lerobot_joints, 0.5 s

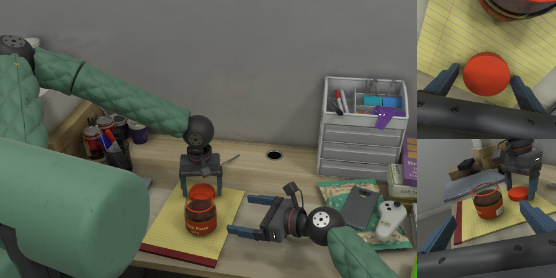R joints 67 19 -79 108 129 -40 119, 536 283 853, -48 85 -21, 87 50 0, 110. L joints -18 111 1 127 95 -64 97, 543 495 777, 0 0 -100, -84 54 0, 90. Torso joints 488. Camera 58 -385 1616, 42 72 -55, 85 -53 -5
{"right_j1.pos": 66.8, "right_j2.pos": 19.4, "right_j3.pos": -79.4, "right_j4.pos": 108.0, "right_j5.pos": 129.2, "right_j6.pos": -40.1, "right_j7.pos": 118.9, "right_grip.pos": 100, "left_j1.pos": -18.1, "left_j2.pos": 110.6, "left_j3.pos": 0.8, "left_j4.pos": 127.3, "left_j5.pos": 95.0, "left_j6.pos": -63.7, "left_j7.pos": 96.7, "left_grip.pos": 82, "t1.pos": 488.3}

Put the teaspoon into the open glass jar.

{"right_j1.pos": 66.8, "right_j2.pos": 20.4, "right_j3.pos": -78.4, "right_j4.pos": 108.1, "right_j5.pos": 130.1, "right_j6.pos": -41.5, "right_j7.pos": 118.6, "right_grip.pos": 100, "left_j1.pos": -18.1, "left_j2.pos": 110.5, "left_j3.pos": 0.7, "left_j4.pos": 127.2, "left_j5.pos": 95.0, "left_j6.pos": -63.7, "left_j7.pos": 96.7, "left_grip.pos": 82, "t1.pos": 488.3}
